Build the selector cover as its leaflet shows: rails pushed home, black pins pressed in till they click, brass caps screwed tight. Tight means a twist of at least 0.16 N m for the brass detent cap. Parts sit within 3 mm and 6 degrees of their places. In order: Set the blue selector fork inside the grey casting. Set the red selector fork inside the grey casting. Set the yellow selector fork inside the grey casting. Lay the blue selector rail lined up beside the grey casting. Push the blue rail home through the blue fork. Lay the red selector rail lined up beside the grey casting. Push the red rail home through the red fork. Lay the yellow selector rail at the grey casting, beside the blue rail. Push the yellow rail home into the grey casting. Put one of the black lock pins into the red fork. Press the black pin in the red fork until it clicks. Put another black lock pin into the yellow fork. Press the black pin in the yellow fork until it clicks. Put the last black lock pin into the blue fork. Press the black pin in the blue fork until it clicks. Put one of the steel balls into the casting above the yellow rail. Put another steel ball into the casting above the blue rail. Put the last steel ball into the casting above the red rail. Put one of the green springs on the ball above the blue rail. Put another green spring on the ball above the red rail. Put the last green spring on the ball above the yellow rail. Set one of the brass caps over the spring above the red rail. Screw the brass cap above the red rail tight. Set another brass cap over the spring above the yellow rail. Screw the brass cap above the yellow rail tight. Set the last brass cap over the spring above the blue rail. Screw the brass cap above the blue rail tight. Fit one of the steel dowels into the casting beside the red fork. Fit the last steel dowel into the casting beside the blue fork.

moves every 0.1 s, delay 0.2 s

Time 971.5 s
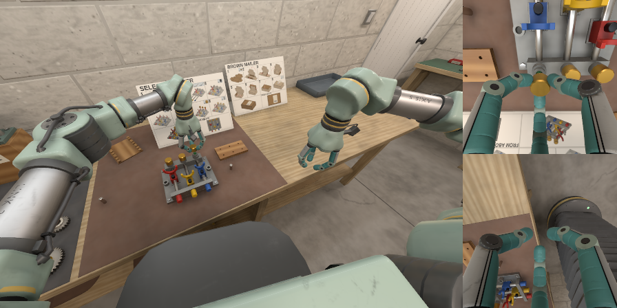C547 R565599333500600500473500404024t500480647i517510647m483510647e626545298 L460616368500600499442499419022t500520646i517490646m484491646e420555310 E488546

hold
hold
L500501498
L500503498
L499504497
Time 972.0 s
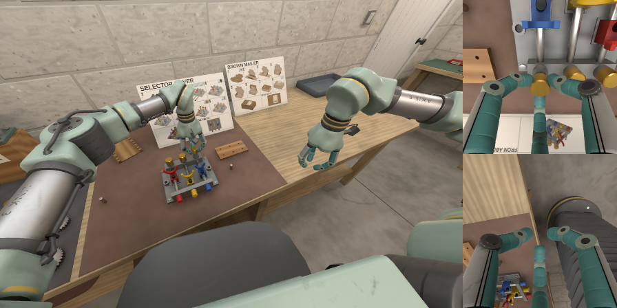C547 R565599333500600500473500404024t500480647i517510647m483510647e626545298 L460618369500600500442500418022t500520646i517490646m484491646e420557310 E488546

L499504498
L499504498
L500504498
L500503498
L500502498
